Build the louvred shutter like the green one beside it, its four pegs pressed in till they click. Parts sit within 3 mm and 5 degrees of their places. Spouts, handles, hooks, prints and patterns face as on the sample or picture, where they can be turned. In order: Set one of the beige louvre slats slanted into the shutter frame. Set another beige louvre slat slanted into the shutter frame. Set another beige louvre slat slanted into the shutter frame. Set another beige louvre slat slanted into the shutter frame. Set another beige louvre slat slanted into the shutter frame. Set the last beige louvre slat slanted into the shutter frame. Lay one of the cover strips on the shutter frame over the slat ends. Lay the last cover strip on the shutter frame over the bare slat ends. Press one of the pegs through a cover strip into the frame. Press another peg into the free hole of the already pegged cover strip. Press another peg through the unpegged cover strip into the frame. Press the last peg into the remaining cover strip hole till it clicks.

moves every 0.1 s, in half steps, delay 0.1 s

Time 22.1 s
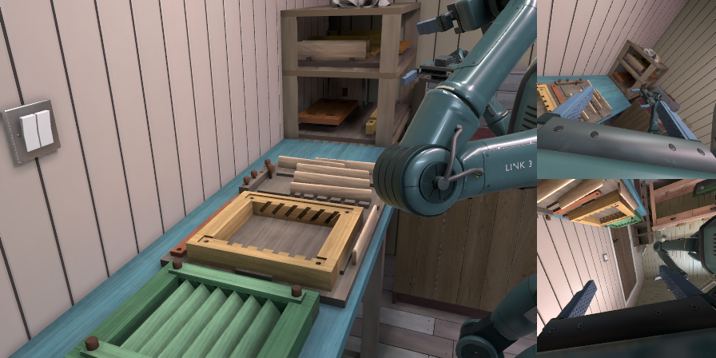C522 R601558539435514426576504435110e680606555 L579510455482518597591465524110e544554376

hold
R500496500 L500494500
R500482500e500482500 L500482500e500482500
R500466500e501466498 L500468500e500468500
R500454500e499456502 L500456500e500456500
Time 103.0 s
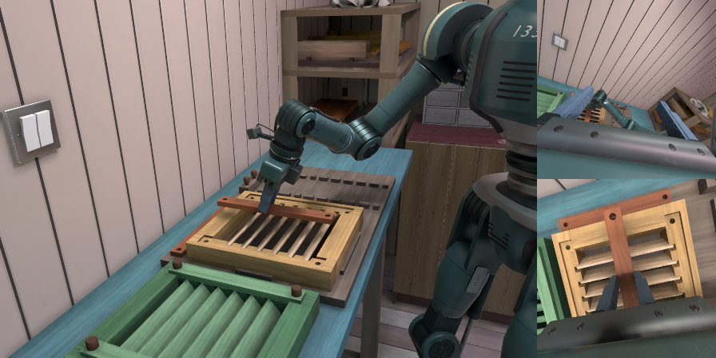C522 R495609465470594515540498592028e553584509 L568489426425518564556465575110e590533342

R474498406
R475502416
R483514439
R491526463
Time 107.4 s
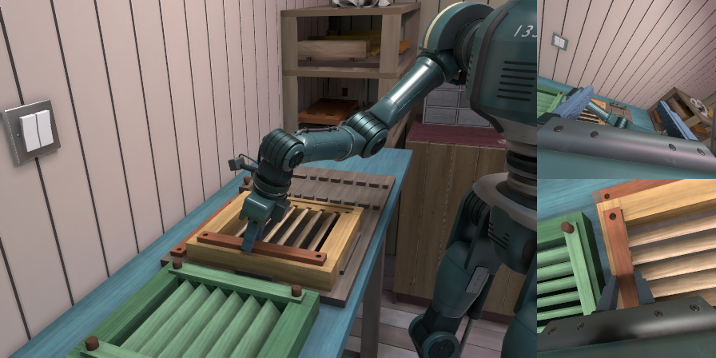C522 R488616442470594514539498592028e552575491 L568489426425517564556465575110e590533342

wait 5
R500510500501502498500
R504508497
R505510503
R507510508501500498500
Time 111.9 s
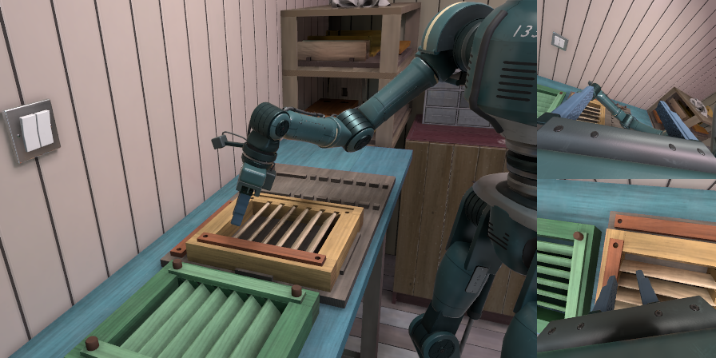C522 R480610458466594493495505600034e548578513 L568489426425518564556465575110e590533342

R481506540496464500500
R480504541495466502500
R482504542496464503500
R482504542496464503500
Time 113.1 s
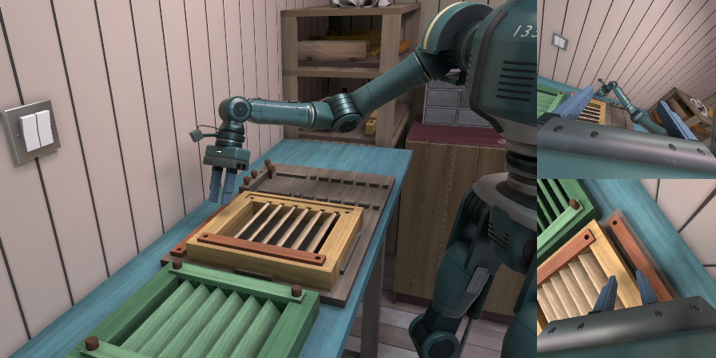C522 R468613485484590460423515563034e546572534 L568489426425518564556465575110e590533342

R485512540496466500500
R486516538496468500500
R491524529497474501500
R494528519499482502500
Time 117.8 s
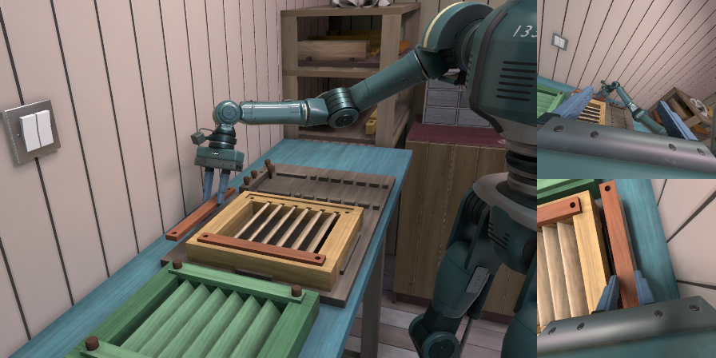C522 R464612495483590459408501540028e545568538 L568489426425518564556465575110e590533342

R546462495509530491500e517512527
R550484495510532490500
R550496495511532488500
R550500495513534489500
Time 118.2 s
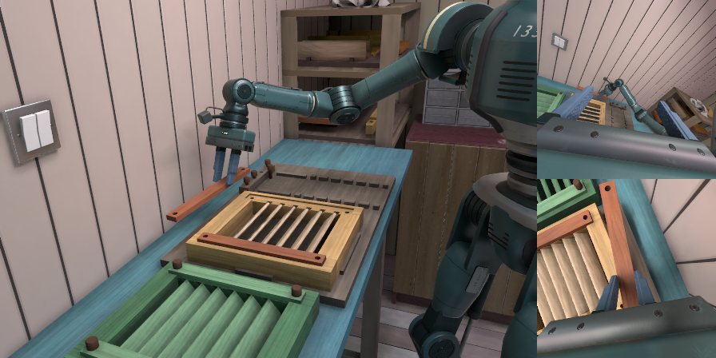C522 R472604494481593469418502557028e548571543 L568489426425518564556465575110e590533342

R550498495512534491500
R550498495509534491500
R548498496507534495500
R546498495507536499500
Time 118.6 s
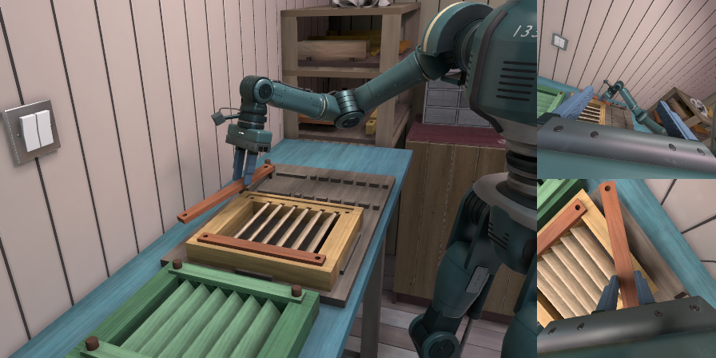C522 R484604493482597483435501576028e551574544 L568489426425518564556465575110e590533342

R547498494507536504500
R547496494506536506500
R547496494504536505500
R546498495505536503500e509512496
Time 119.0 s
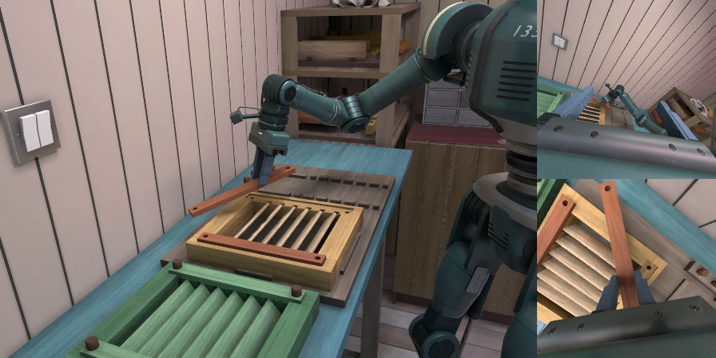C522 R494603492476597494458495591028e555578545 L568489426425518564556465575110e590533342

R544498494505536503500e503502504
R544496494503536506500e500496509
R544494494501534507500e501494512
R545496493497534510500e500490516
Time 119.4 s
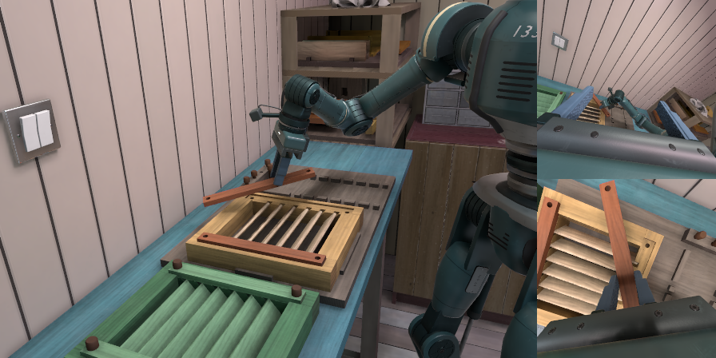C522 R504603491472596505485490598028e556579546 L568489426425518564556465575110e590533342

R544496494496534512500e499488518
R544496494495534513500e497486514
R544498494495534513500e494486511
R545502493493534512500e493488505
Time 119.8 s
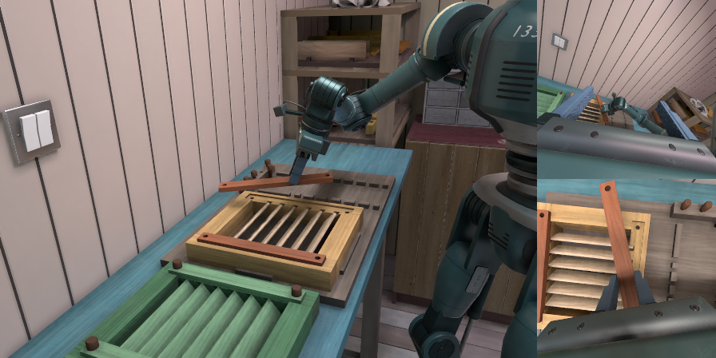C522 R515602490465593513515492599028e556576550 L568489426425518564556465575110e590533342

R542514493494534511500e494490503
R537530495495530509500e495492504
R527544496496520507500e499494506
R513550498e502498508
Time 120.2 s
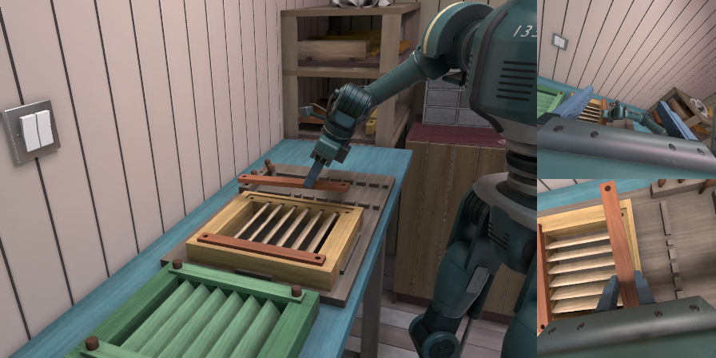C522 R524606489461590518538498593028e555575551 L568489426425518564556465575110e590533342

R503540499499502502500e506502506
R500524500
R500512500
hold
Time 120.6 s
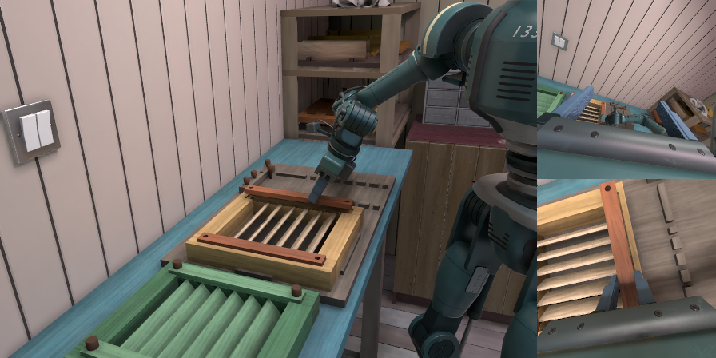C522 R525613489460590519540499592028e556575551 L568489426425518564556465575110e590533342

hold
hold
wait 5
R503504499503500499500
R503510499
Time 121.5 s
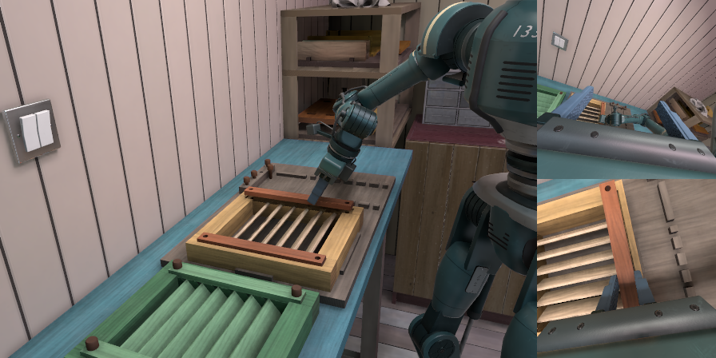C522 R525614488460590519540498592028e556575551 L568489426425518564556465575110e590533342

R503512499
R503512499
R501508503
R502506505
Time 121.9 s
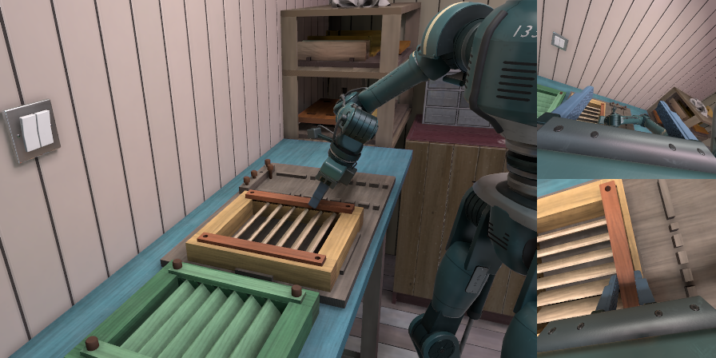C522 R525616488460590519540498592028e556576551 L568489426425518564556465575110e590533342

R499506506
R496508507
R493508505
R495508502
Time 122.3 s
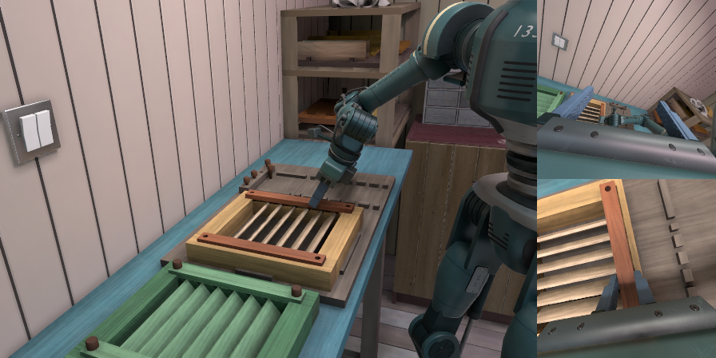C522 R525616489460590519540498592028e556576551 L569489426425517564556465575110e590533342

hold
R502508501
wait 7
R500506504
R499504506
R498504504
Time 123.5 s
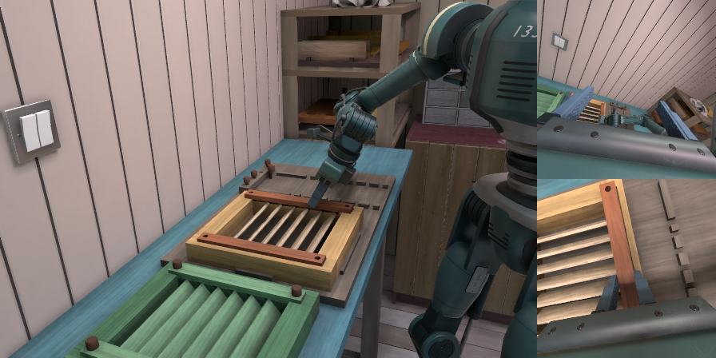C522 R525616489460590519539498592028e557576552 L568489426425518564556465575110e590533342

R496506498
R500506496502502496500
R505506496
R508506502
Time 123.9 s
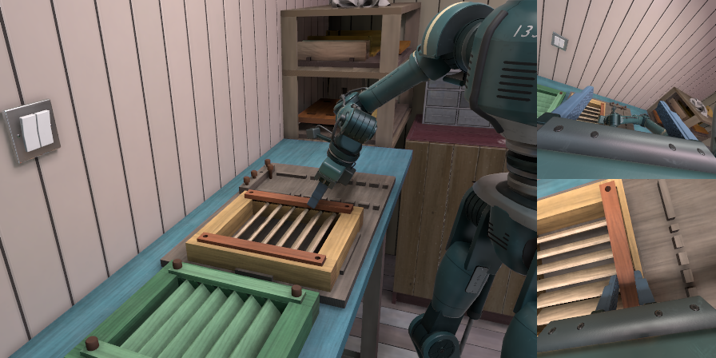C522 R525616488460590520540497592028e556576550 L568489426425518564556465575110e590533342

R508506507
R503506506
R501506503
R499504502
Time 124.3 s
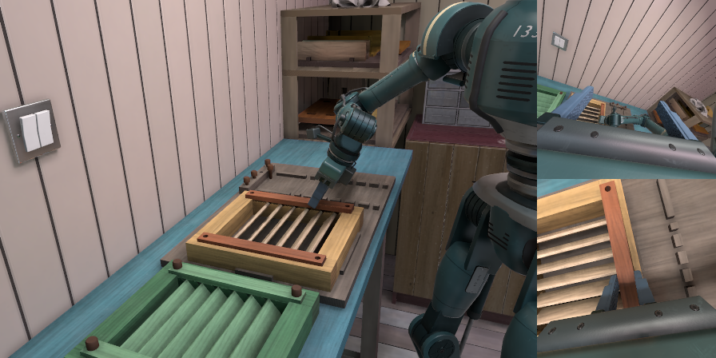C522 R525616489461590519540498592028e557576551 L568489426425518564556465575110e590533342

hold
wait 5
R502502496
R505502496501500503500
R506502501
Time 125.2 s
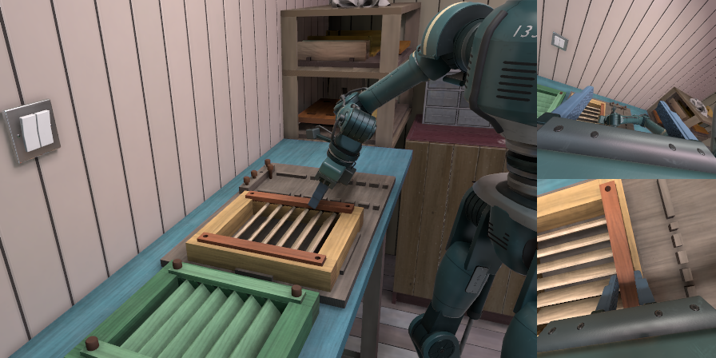C522 R525616488461590520540497591028e556577551 L568489426425518564556465575110e590533342

R505504507
R497504510
R490506510504500502500
R487504502
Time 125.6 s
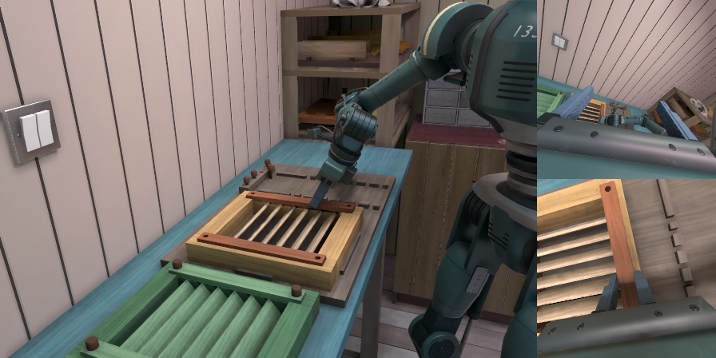C522 R525616489461590519539497592028e557576552 L568489426425517564556465575110e590533342

R490504497
R499502497
R503500499
hold
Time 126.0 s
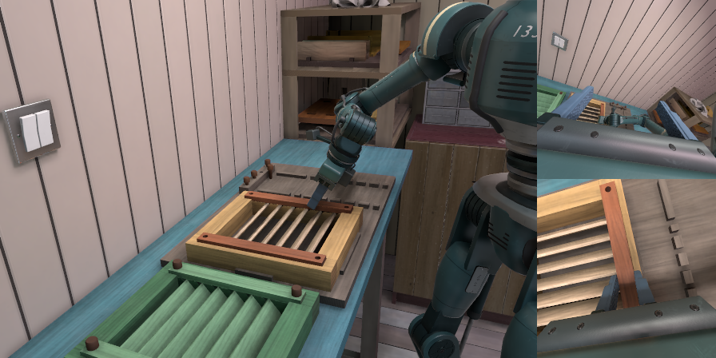C522 R525617489460589520540497592028e557577551 L568489426425518564556465575110e590533342

R503500499
hold
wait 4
R502500501500500500510
R502500501500500500508
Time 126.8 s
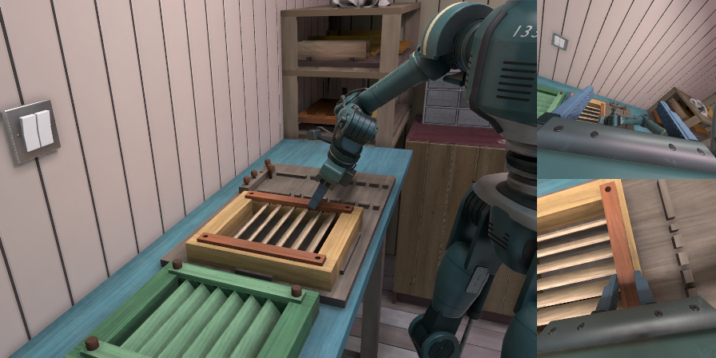C522 R525617489460589520540497592029e557577551 L568489426425518564556465575110e590533342

R500500500
hold
R499488502
R498468504
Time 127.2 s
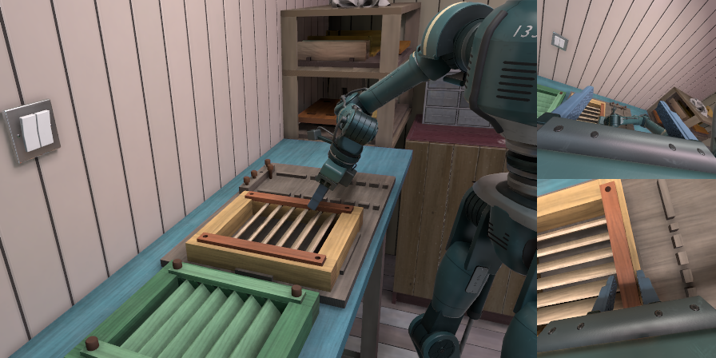C522 R525617489460589520540497592036e557576551 L568489426425518564556465575110e590533342

R484456516500498500500e488474514
R460454540499494497500e492458539
R444466561499490497500e507452558
R437484570497490496500
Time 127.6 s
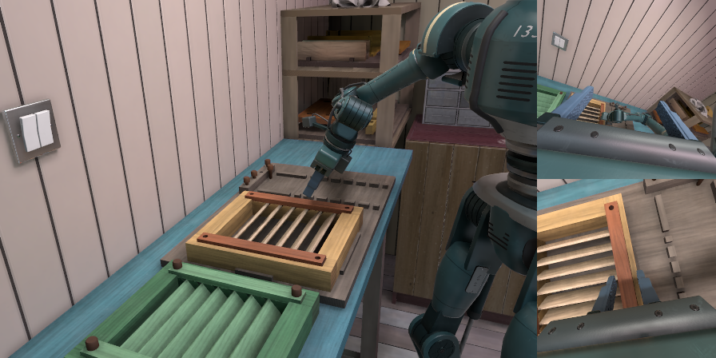C522 R521609493460590519538497593036e555571555 L568489426425518564556465575110e590533342

R434496571497488496500
R433498573499488497500
R435498574499488497500
R435498574498488499500
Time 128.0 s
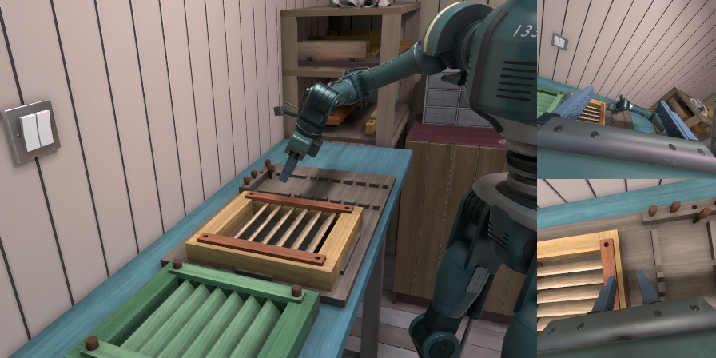C522 R507607509462591515529497596036e560562568 L568489426425518564556465575110e590533342

R433498573498490499500
R433500573499490497500
R437502570499488497500
R443506567499490497500
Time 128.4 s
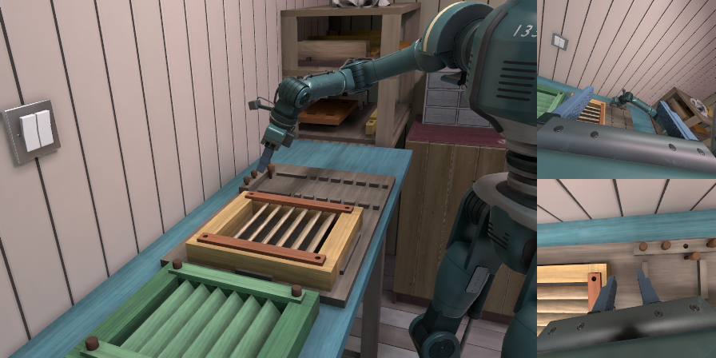C522 R491607527463592509520498598036e564556575 L568489426425518564556465575110e590533342

R456516551499492497500
R471528532
R484528516500498500500
R494520506
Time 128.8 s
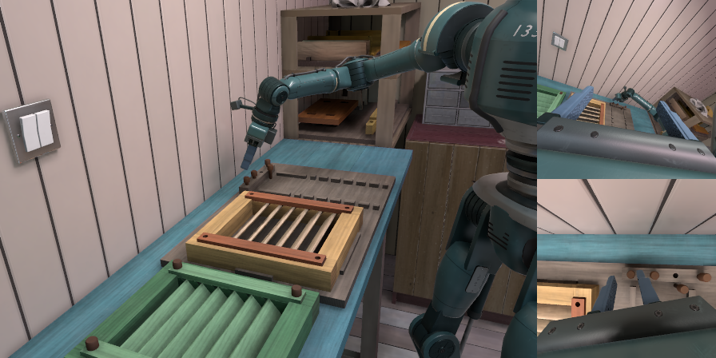C522 R482610536464593506515499599036e564556575 L568489426425518564556465575110e590533342

hold
hold
R500500500
hold
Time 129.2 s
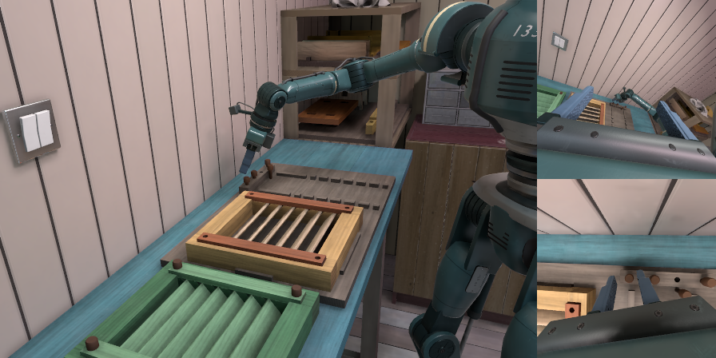C522 R482613537464593506515499599036e564557574 L568489426425518564556465575110e590533342

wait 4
R504516502e501498503
R505532503
R504534502
R500528500
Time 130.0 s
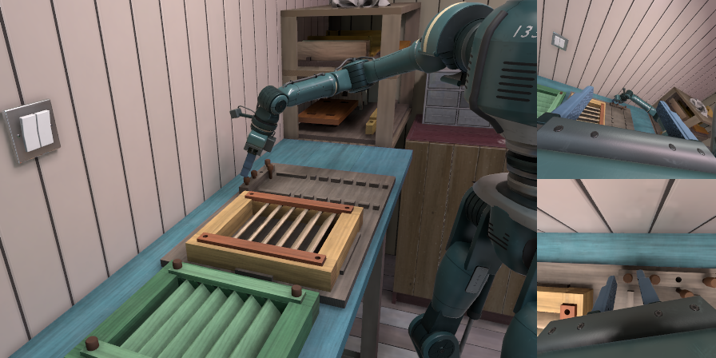C522 R482617537464593507515499599036e564558574 L568489426425518564556465575110e590533342

R500518500
R500510500
R500504500
hold
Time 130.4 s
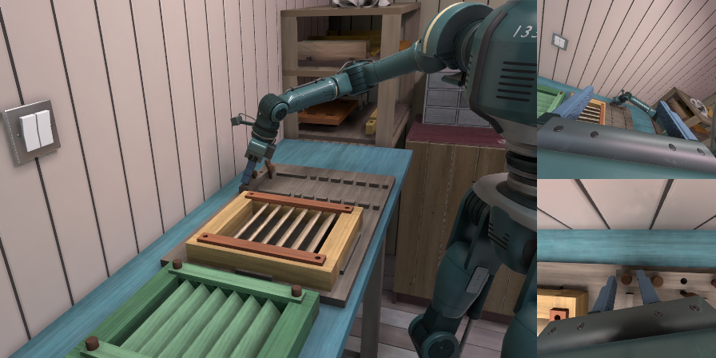C522 R482620537464593506515499599036e564559574 L568489426425518564556465575110e590533342

R500500500500500500464
hold
hold
hold
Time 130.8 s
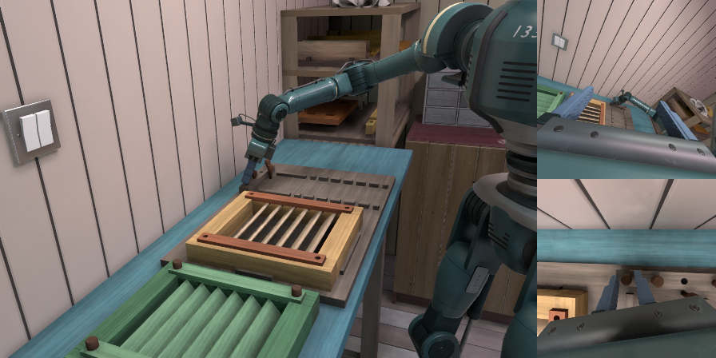C522 R482621537464593506515499599023e564559574 L568489426425518564556465575110e590533342

hold
hold
R500496500
R500478500
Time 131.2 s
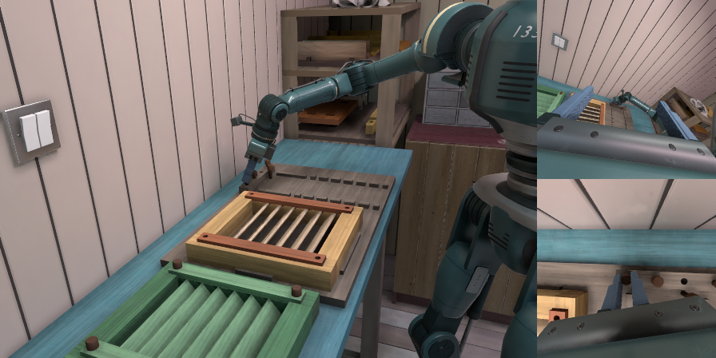C522 R482620537464593506515499599016e564559574 L568489426425518564556465575110e590533342

R500456496
R496438478500496500500
R488434455500490500500
R483450427500486500500
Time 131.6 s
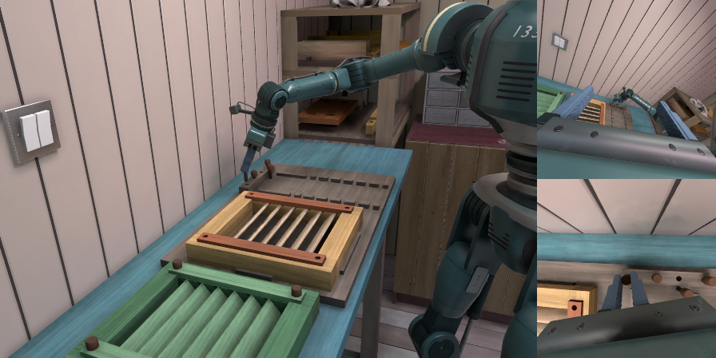C522 R481608532464593505512499599016e562556573 L568489426425518564556465575110e590533342

R480474407500484500500
R478488402500482500500
R477490399500480500500e455506441
R478490397500480500500
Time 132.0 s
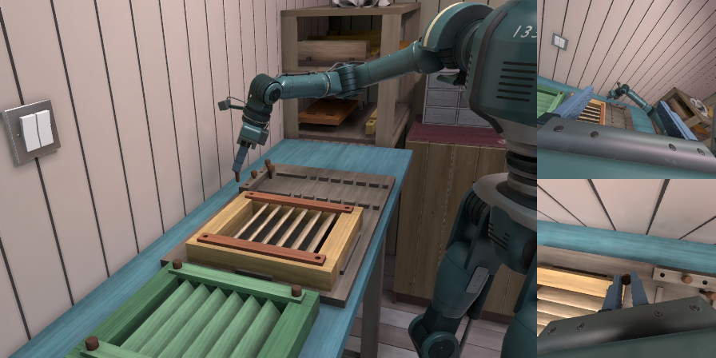C522 R476604511464593500498499600015e552558561 L568489426425518564556465575110e590533342

R477490399500480500500
R479490400499480502500
R479488400499480502500
R479490400500480500500
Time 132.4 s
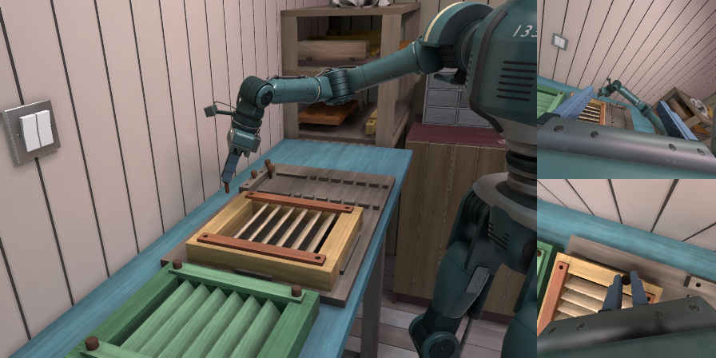C522 R472602492464593495485499599015e545559550 L568489426425518564556465575110e590533342

R479490400500482500500
R477488399499482502500
R479490400499480502500
R482494408500480500500
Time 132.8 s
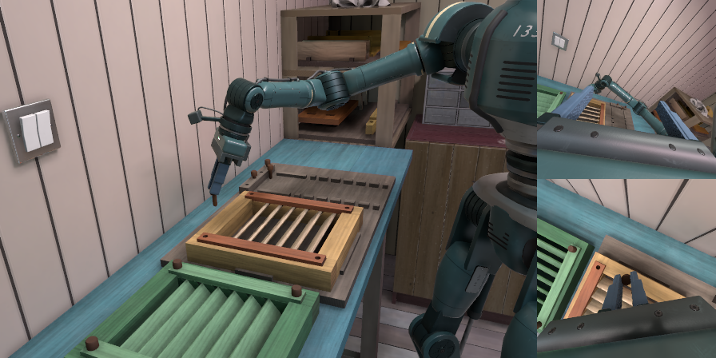C522 R467600467465593489469500595015e537557527 L568489426425518564556465575110e590533342

R483498418500484500500
R488510439499488502500
R492522459499492502500
R496522482
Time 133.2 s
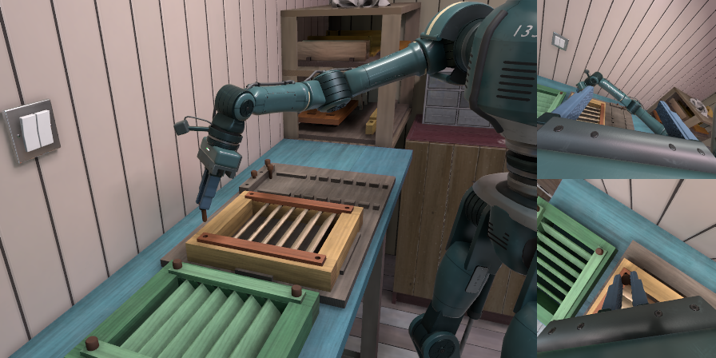C522 R464602453466593485460500591015e536555513 L568489426425518564556465575110e590533342

R498514495
hold
hold
hold
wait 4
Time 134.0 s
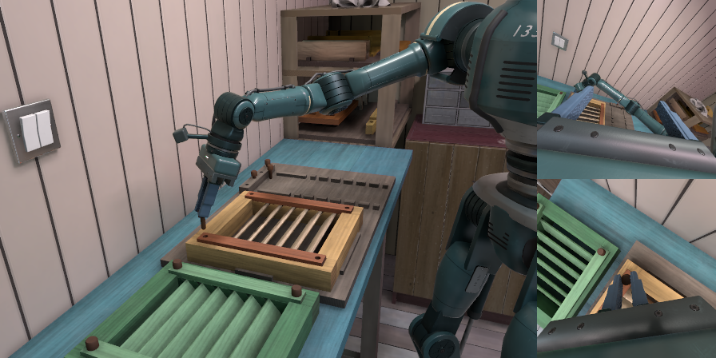C522 R464604453466593485459500591015e536556513 L568489426425518564556465575110e590533342

R502510501
R502518501
R501520503503500499500
R502520501
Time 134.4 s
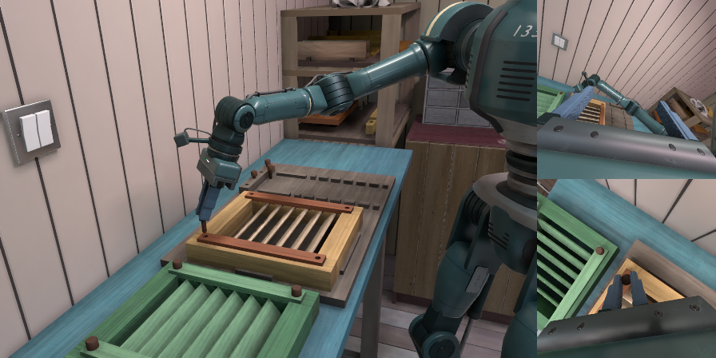C522 R464607453466593486459500591015e536557512 L568489426425518564556465575110e590533342

R502520501
R500520500e500502500
R500520500
R500518500
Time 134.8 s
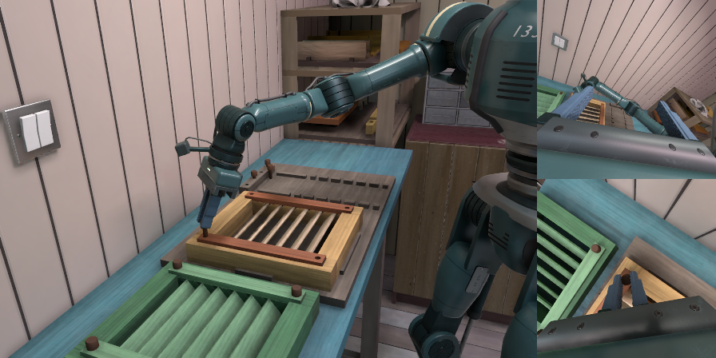C522 R464611453466593486459499591015e537558512 L568489426425518564556465575110e590533342

R500522500
R500528500
R500526500
R499532502
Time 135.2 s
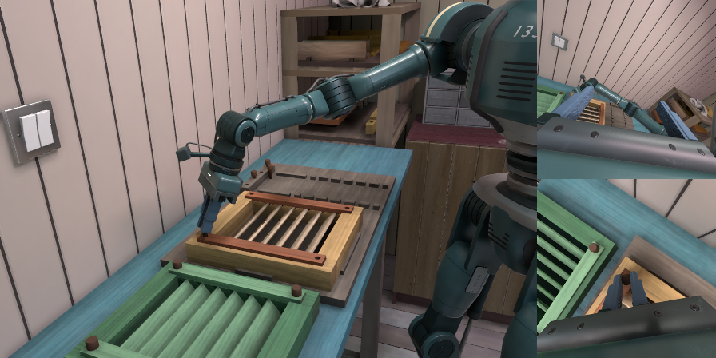C522 R464613453466593486459499591015e537559511 L569489426425517564556465575110e590533342

R499538502
R499532502
R499526502
hold
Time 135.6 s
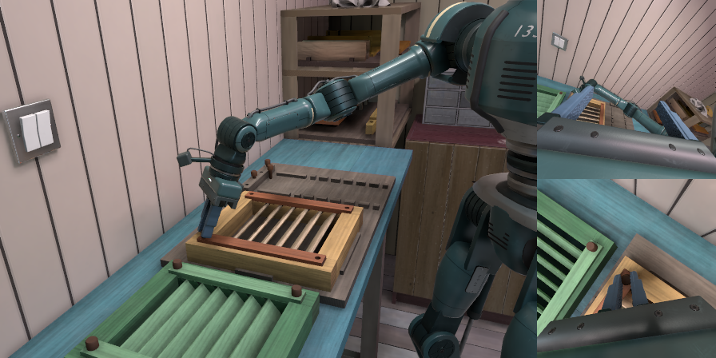C522 R464616453465593485459499591015e538560511 L569489426425517564556465575110e590533342

hold
R499516502
R499508502
R499502502
R500498500
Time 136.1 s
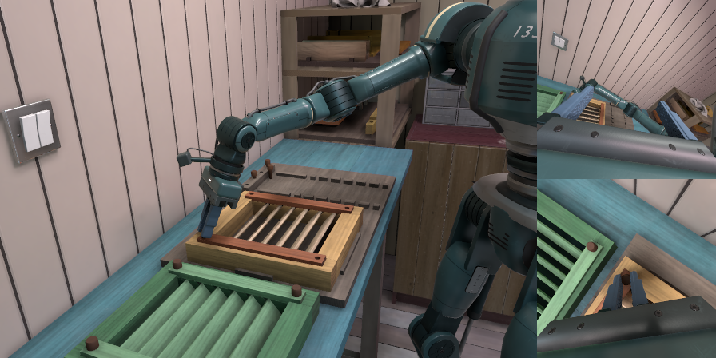C522 R464616453466593485459499591015e538560511 L568489426425518564556465575110e590533342

hold
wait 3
R500498500500500500511
hold
hold
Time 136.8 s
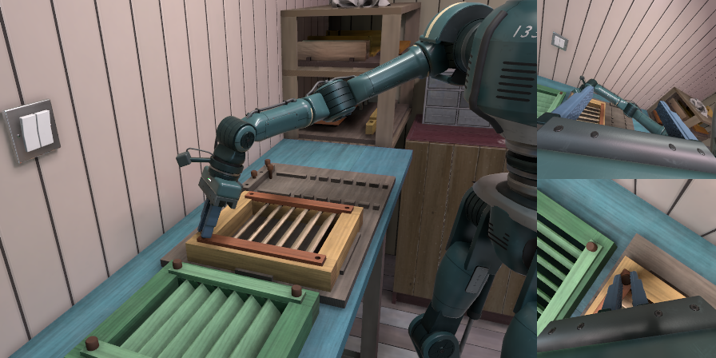C522 R464616453466593486459499591015e538560511 L568489426425518564556465575110e590533342

hold
R501496503
R502476505
R504456514500502500500
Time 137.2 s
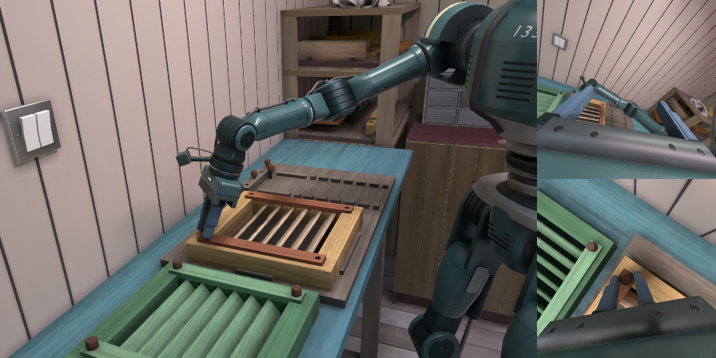C522 R464614453466593486459499591026e537559512 L568489426425518564556465575110e590533342

R515456544500510500500
R524468581501518498510
R530486600499522497500e514508601
R532498604499522497500e521508600
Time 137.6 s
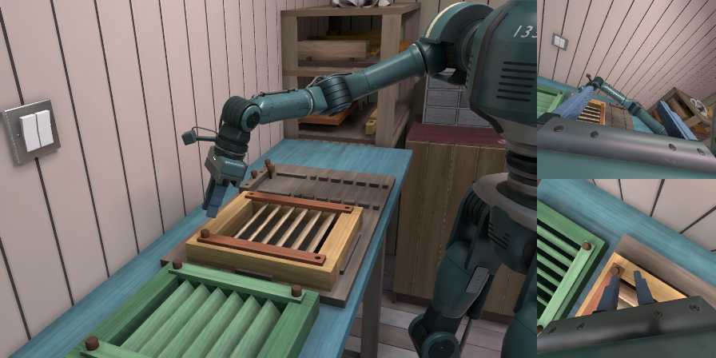C522 R468606465465593489468499595034e538560529 L568489426425518564556465575110e590533342

R536506606499522497500e527508597
R535504608501522498500
R533502607501522498500
R532502604499522497500
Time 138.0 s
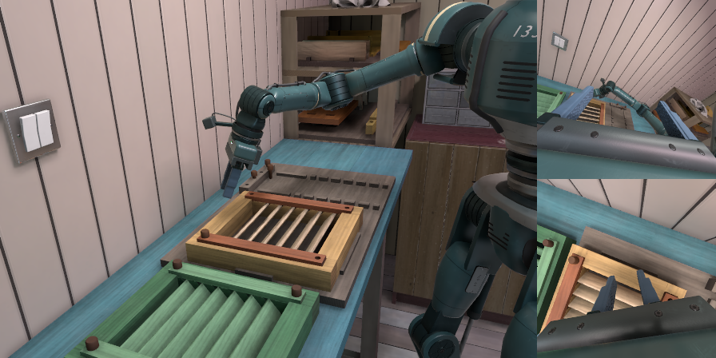C522 R476606489465593495484499599036e545561549 L568489426425518564556465575110e590533342

R534504605499522497500
R534504605500522500500
R534504605500522500500
R534502605501522498500
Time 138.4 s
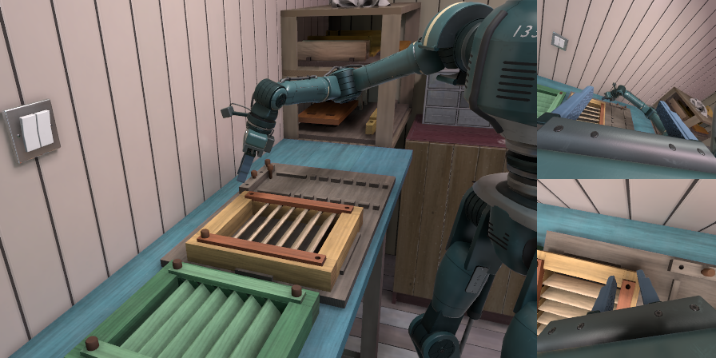C522 R483607512465594501501499600036e556559566 L568489426425518564556465575110e590533342

R534502605501522498500
R534504605499522497500e555464562
R533502607499522497500e555456557
R534502605501522498500
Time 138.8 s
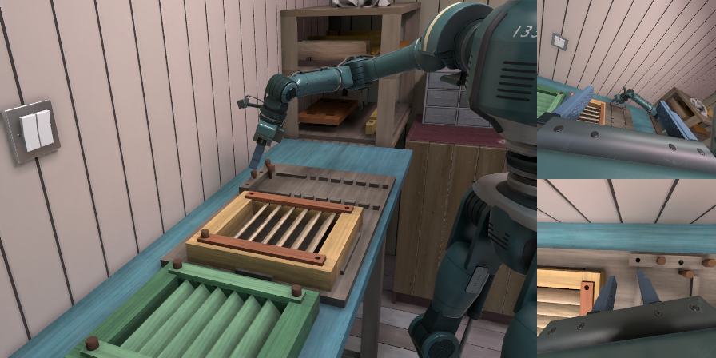C522 R491607535466594507518499598036e568551580 L568489426425518564556465575110e590533342

R532506600501520498500
R531512594500520500500
R524522570500516500500
R516530543501508498500
